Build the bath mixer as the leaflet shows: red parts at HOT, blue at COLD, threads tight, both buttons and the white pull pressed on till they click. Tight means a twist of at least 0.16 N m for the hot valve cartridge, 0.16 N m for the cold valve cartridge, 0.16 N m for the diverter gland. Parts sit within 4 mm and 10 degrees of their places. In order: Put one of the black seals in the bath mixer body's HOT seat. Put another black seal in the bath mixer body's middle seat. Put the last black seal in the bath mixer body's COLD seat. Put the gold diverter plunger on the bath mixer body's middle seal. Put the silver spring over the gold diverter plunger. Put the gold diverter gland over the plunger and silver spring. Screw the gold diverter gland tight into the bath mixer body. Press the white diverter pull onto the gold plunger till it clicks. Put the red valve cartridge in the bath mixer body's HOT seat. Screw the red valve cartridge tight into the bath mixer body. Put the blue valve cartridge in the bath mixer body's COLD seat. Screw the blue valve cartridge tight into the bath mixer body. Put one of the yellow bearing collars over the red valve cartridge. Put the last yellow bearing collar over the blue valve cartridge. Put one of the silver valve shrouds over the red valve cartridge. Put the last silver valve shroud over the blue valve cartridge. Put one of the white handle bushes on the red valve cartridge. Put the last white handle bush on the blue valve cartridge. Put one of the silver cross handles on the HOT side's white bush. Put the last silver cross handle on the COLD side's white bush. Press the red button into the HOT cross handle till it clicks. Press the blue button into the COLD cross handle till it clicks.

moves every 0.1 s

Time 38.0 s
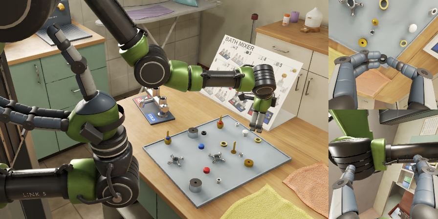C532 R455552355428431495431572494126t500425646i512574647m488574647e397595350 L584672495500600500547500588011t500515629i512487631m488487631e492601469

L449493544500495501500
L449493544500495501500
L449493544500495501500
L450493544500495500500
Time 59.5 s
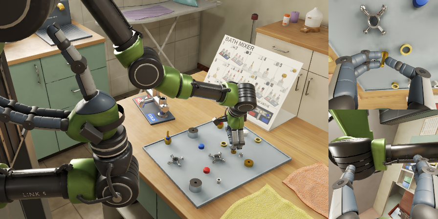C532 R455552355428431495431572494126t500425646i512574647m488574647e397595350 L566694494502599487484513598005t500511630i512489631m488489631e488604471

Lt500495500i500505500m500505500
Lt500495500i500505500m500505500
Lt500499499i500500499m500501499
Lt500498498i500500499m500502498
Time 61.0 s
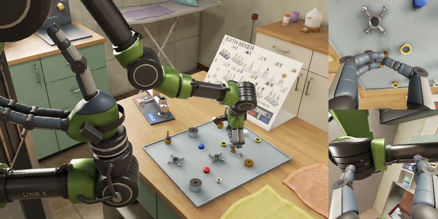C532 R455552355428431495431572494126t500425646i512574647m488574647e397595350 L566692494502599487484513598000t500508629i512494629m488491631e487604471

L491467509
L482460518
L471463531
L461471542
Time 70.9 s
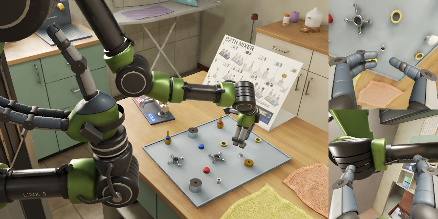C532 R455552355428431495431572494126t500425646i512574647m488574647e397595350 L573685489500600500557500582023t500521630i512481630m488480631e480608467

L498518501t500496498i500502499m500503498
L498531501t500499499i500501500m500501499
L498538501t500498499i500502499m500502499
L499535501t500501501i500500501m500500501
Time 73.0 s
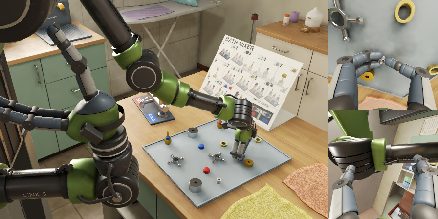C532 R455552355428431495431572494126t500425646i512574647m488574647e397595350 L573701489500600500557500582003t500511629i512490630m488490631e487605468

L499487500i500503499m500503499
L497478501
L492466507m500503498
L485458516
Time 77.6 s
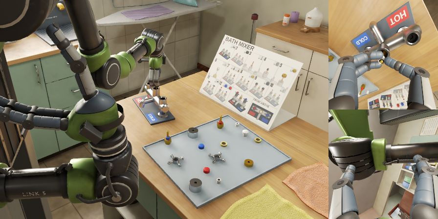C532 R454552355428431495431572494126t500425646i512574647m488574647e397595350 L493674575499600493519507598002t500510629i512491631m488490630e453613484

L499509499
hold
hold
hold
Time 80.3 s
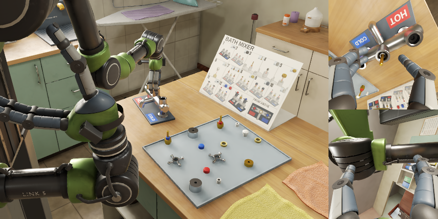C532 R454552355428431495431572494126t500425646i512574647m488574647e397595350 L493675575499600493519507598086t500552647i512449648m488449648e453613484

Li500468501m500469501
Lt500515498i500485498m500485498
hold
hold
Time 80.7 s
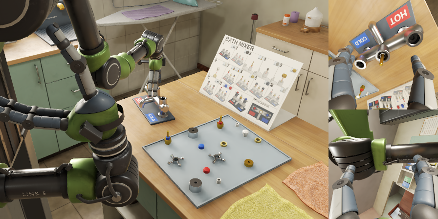C532 R454552355428431495431572494126t500425646i512574647m488574647e397595350 L493675575499600493519507598126t500574646i512427647m488427647e453613484

L499491499t500497500i500504500m500503500
L500481498t500489500i500512500m500511500
L505466493t500489500m500511500
L512459485t500490499i500510499m500510499
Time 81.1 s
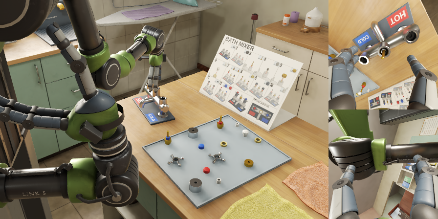C532 R454552355428431495431572494126t500425646i512574647m488574647e397595350 L494668574499600494519507598108t500564646i512438647m488438647e452613484

L524466471500501500500t500490499i500510499m500510499
L534481458500502500500t500489499i500510499m500510499
L540495450501502500500t500488500i500511500m500512500
L543502447501502500500t500488500i500512500m500513500
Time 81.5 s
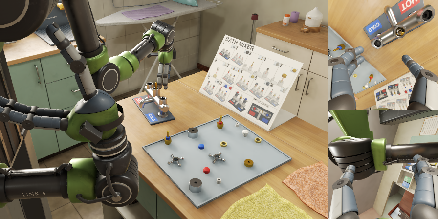C532 R454552355428431495431572494126t500425646i512574647m488574647e397595350 L505661561499600495521506598082t500550645i512451646m488451646e452614478

L543505447501502500500t500487500i500513500m500513500
L543506447500502499500t500488500i500512500m500512500
L543506448500502499500t500488500i500512500m500512500
L543506448500502499500i500507500m500507500
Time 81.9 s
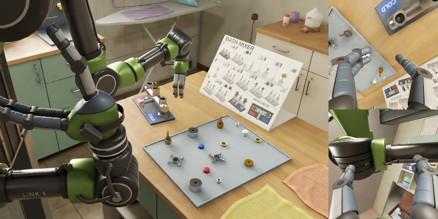C532 R454552355428431495431572494126t500425646i512574647m488574647e397595350 L521663543499600496523504597052t500535645i512466647m488466647e452615473

L543506447501502500500t500496500i500503500m500503500
L543506447501502499500t500497500i500503500m500503500
L543506447501502499500t500499500i500501500m500501500
L543506447500502499500t500496499i500503499m500503499
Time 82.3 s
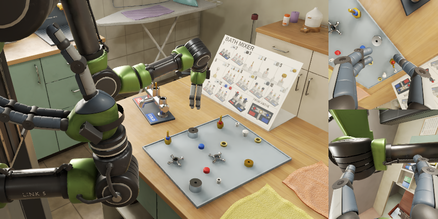C532 R454552355428431495431572494126t500425646i512574647m488574647e397595350 L536666525499600497525503597046t500532645i512468647m488469646e454615471

L543506448500503499500t500497500i500503500m500503500
L543505448t500498500i500502500m500502500
L543506448500502499500t500495499i500504500m500504500
L543505448501502500500t500499500i500501500m500501500
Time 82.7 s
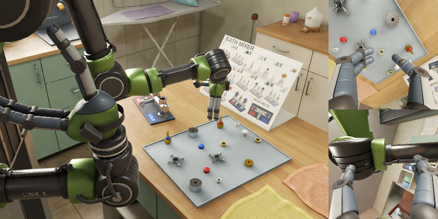C532 R454552355428431495431572494126t500425646i512574647m488574647e397595350 L551668508499600498528502596038t500527645i512472646m488472646e462614470

L543506448501502500500t500496500i500503500m500503500
L543505447t500502500i500500501m500500501
L542505447500502499500t500502500
L542506448500503499500i500499500m500499500
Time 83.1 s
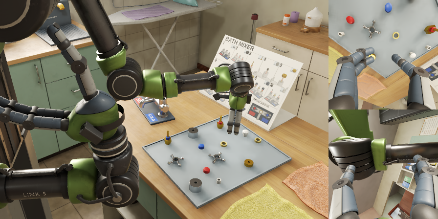C532 R455552355428431495431572494126t500425646i512574647m488574647e397595350 L566670490499600499530501595039t500528645i512472647m488472647e473610467

L539512452
L534519458500502499500
L522524471
L511525485
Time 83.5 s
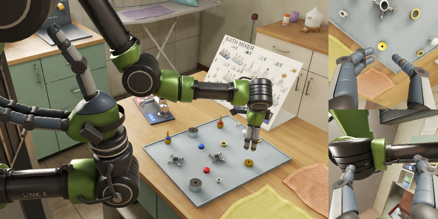C532 R455552355428431495431572494126t500425646i512574647m488574647e397595350 L577677477500600500532500595040t500529645i512472647m488472647e486605463

L503518495
L500510499
L499503501
hold
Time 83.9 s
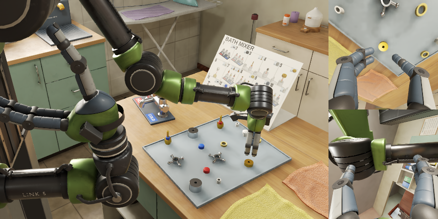C532 R454552355428431495431572494126t500425646i512574647m488574647e397595350 L577681476500600500532500595040t500529645i512472647m488472647e488604463

hold
hold
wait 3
L498499501
hold
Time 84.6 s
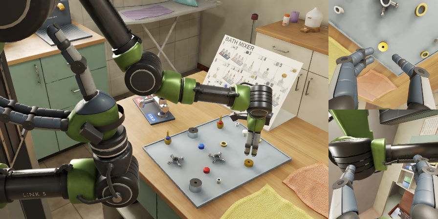C532 R455552355428431495431572494126t500425646i512574647m488574647e397595350 L577681476500600500532500595040t500529645i512472647m488472647e488604463

hold
hold
L499509500
L499519500
L499532500
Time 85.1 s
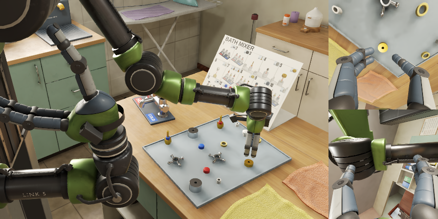C532 R455552355428431495431572494126t500425646i512574647m488574647e397595350 L577683477500600499532500595040t500529645i512472647m488472647e488604463

L500539500501500500500
L499536500
L499526500
L498514500
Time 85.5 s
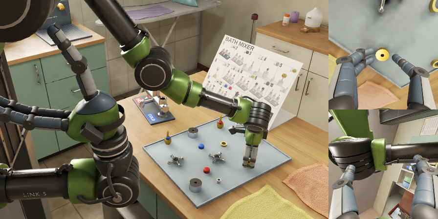C532 R455552355428431495431572494126t500425646i512574647m488574647e397595350 L577695477500600500532500595040t500529645i512472647m488472647e495600462

hold
hold
hold
hold
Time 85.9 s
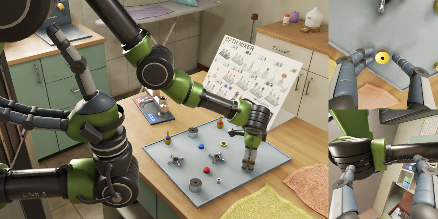C532 R454552355428431495431572494126t500425646i512574647m488574647e397595350 L577697477500600500532500595040t500529645i512472647m488472647e496599462

Lt500497501i500504500m500504500
Lt500496501i500505500m500505500
Lt500496500i500505500m500505500
Lt500495500i500505500m500505500
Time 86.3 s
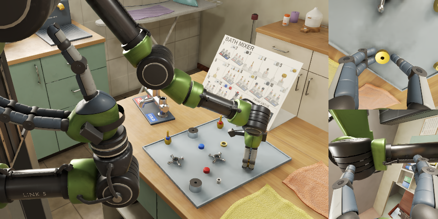C532 R455552355428431495431572494126t500425646i512574647m488574647e397595350 L577697477500600500532500595031t500525646i512476647m488477647e496599462

L499499500t500494500i500505500m500505500
Li500505500m500505500
Lt500499500i500505500m500501500
Lt500497499i500502499m500502499
Lt500492497i500505498m500506498
Lt500487495i500508497m500509497
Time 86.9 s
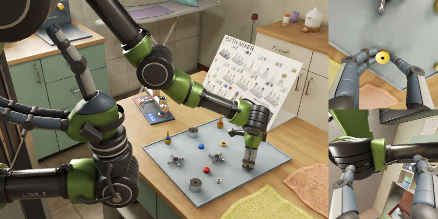C532 R455552355428431495431572494126t500425646i512574647m488574647e397595350 L577697477500600500532500595024t500521646i512480647m488479647e496599462

Lt500490497i500506498m500507498
hold
Lm500508498
Li500507498
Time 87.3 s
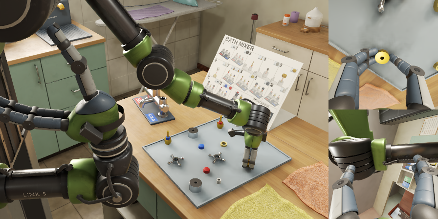C532 R455552355428431495431572494126t500425646i512574647m488574647e397595350 L577697477500600500532500595023t500520645i512480646m488479647e496599462

hold
hold
L499491500
L498481501
L493468507
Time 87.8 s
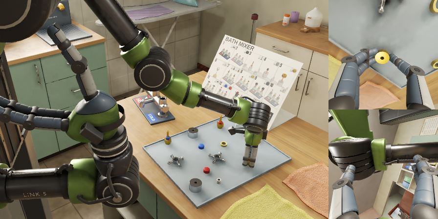C532 R455552355428431495431572494126t500425646i512574647m488574647e397595350 L577694477500600500532500595023t500520645i512480646m488479647e494600463

L487461514500499500500
L481466520500493500500t500490496i500508497m500509497
L478475525500486500500t500489496i500509497m500510497
L472482532500480500500t500488496i500510497m500511497
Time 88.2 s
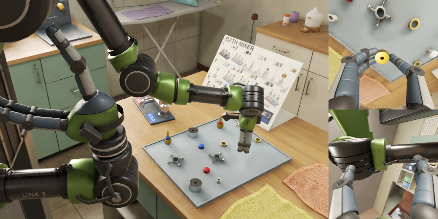C532 R454552355428431495431572494126t500425646i512574647m488574647e397595350 L571683483500600500523500597023t500520645i512480646m488479647e484606465

L467484539500478500500m500511496
L462483544500477500500
L460483546500477501500
L459483547500477501500
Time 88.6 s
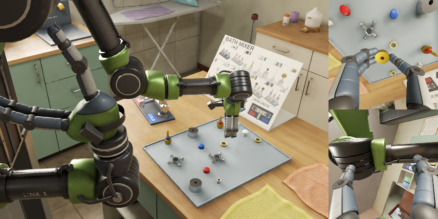C532 R455552355428431495431572494126t500425646i512574647m488574647e397595350 L559677498500600500496500600022t500520645i512481646m488480646e475610468

L459483547500477501500
L460483546500478500500
L460483546500478500500
L460483546501478500500
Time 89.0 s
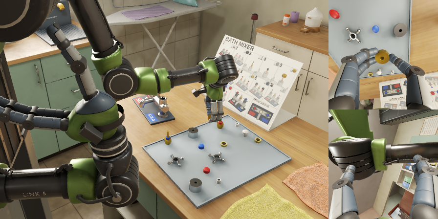C532 R455552355428431495431572494126t500425646i512574647m488574647e397595350 L545672514501600499470501595022t500520645i512481646m488480646e468612472

L460483546501477501500
L460482545501477501500
L460482546500477501500
L460483546500478501500
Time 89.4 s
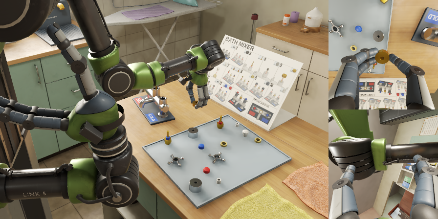C532 R455552355428431495431572494126t500425646i512574647m488574647e397595350 L531666530500600500445500584022t500520645i512481646m488480646e465612475

L460483546500478500500
L460483546501478500500
L460482545501477501500
L460482546501477501500
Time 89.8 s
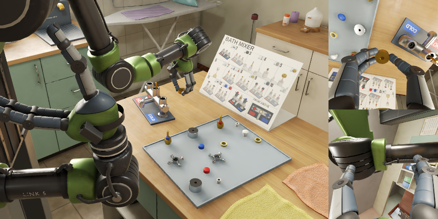C532 R454552355428431495431572494126t500425646i512574647m488574647e397595350 L518660546500600500425500566022t500520645i512481646m488480646e463612480

L460482546500477501500
L460483546500478500500
L460483545500478500500
L461483544501478500500
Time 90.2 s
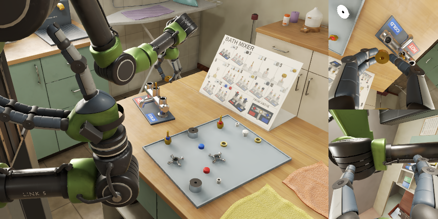C532 R454552355428431495431572494126t500425646i512574647m488574647e397595350 L504655562501600500410501544022t500520645i512481646m488480646e464610488

L462485542500478501500
L468493536500481501500
L475503528500486501500
L484514517501492500500
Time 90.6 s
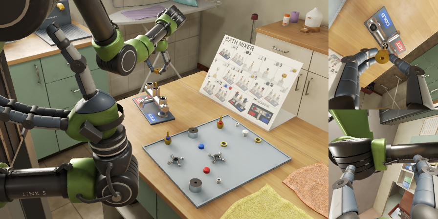C532 R454552355428431495431572494126t500425646i512574647m488574647e397595350 L494654574500600499403500524022t500520645i512481646m488480646e464607497

L491519508501496500500
L497516502
L499509499
hold
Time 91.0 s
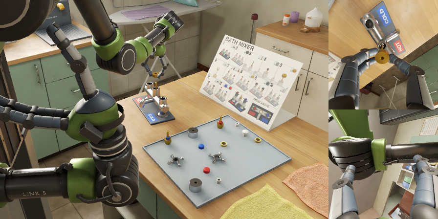C532 R454552355428431495431572494126t500425646i512574647m488574647e397595350 L492659575500600500402500522022t500520645i512481646m488480646e464607498

hold
hold
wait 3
L500498497
hold
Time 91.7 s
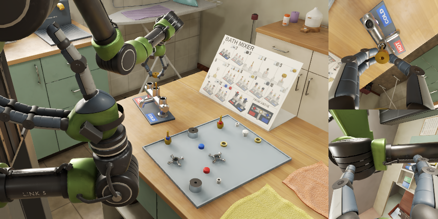C532 R454552355428431495431572494126t500425646i512574647m488574647e397595350 L493659575500600500402500522022t500520645i512481646m488480646e464607498

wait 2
L499499499
hold
L499503499
L499510499501500499500
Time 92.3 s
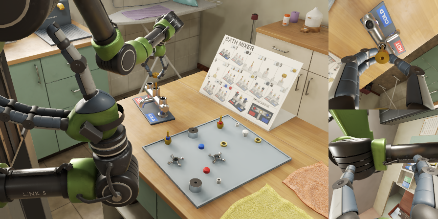C532 R454552355428431495431572494126t500425646i512574647m488574647e397595350 L493659575500600500402500522022t500520645i512481646m488480646e464607498

L499516499
L499518499
L499519499
L499521499
